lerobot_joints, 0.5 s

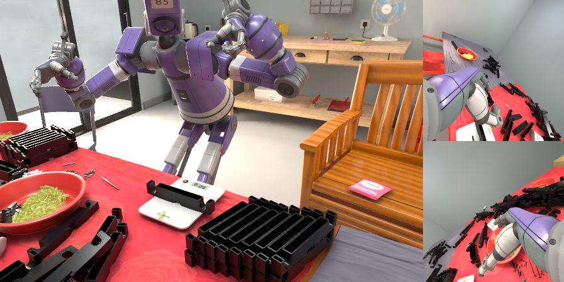R joints 76 39 -12 126 -123 74 -88, 552 -102 323, 24 89 -38, 95 -29 -9, 96, tips 15 -12 123, 21 106 124, 4 106 125, -13 107 122. L joints 24 76 70 139 68 -103 122, 400 400 428, 85 -29 -45, -27 -96 11, 24, tips 16 -19 106, 17 -73 107, 6 -44 75, -10 -40 66. Torso joints 304. Camera 1169 872 557, -77 -50 -40, -53 85 -3
{"right_j1.pos": 75.6, "right_j2.pos": 38.7, "right_j3.pos": -12.3, "right_j4.pos": 125.7, "right_j5.pos": -122.7, "right_j6.pos": 74.5, "right_j7.pos": -87.8, "right_grip.pos": 100, "right_thumb_x.pos": 14.9, "right_thumb_y.pos": -12.0, "right_thumb_z.pos": 123.1, "right_index_x.pos": 21.1, "right_index_y.pos": 105.6, "right_index_z.pos": 124.2, "right_middle_x.pos": 3.9, "right_middle_y.pos": 106.3, "right_middle_z.pos": 125.3, "right_ring_x.pos": -12.6, "right_ring_y.pos": 106.7, "right_ring_z.pos": 121.6, "left_j1.pos": 24.2, "left_j2.pos": 76.2, "left_j3.pos": 70.0, "left_j4.pos": 139.2, "left_j5.pos": 68.0, "left_j6.pos": -102.5, "left_j7.pos": 122.4, "left_grip.pos": 25, "left_thumb_x.pos": 16.2, "left_thumb_y.pos": -19.4, "left_thumb_z.pos": 106.2, "left_index_x.pos": 16.5, "left_index_y.pos": -73.0, "left_index_z.pos": 107.5, "left_middle_x.pos": 6.3, "left_middle_y.pos": -43.6, "left_middle_z.pos": 74.5, "left_ring_x.pos": -9.9, "left_ring_y.pos": -39.9, "left_ring_z.pos": 65.7, "t1.pos": 303.6}

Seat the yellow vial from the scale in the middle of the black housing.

{"right_j1.pos": 75.6, "right_j2.pos": 38.7, "right_j3.pos": -12.3, "right_j4.pos": 125.7, "right_j5.pos": -122.7, "right_j6.pos": 74.5, "right_j7.pos": -87.8, "right_grip.pos": 100, "right_thumb_x.pos": 14.9, "right_thumb_y.pos": -12.0, "right_thumb_z.pos": 123.1, "right_index_x.pos": 21.1, "right_index_y.pos": 105.6, "right_index_z.pos": 124.3, "right_middle_x.pos": 3.9, "right_middle_y.pos": 106.3, "right_middle_z.pos": 125.3, "right_ring_x.pos": -12.6, "right_ring_y.pos": 106.7, "right_ring_z.pos": 121.6, "left_j1.pos": 36.6, "left_j2.pos": 66.1, "left_j3.pos": 46.2, "left_j4.pos": 126.5, "left_j5.pos": 57.3, "left_j6.pos": -97.0, "left_j7.pos": 94.9, "left_grip.pos": 24, "left_thumb_x.pos": 16.2, "left_thumb_y.pos": -20.9, "left_thumb_z.pos": 106.2, "left_index_x.pos": 16.6, "left_index_y.pos": -73.1, "left_index_z.pos": 107.0, "left_middle_x.pos": 6.3, "left_middle_y.pos": -43.6, "left_middle_z.pos": 74.3, "left_ring_x.pos": -9.9, "left_ring_y.pos": -40.0, "left_ring_z.pos": 66.4, "t1.pos": 303.3}
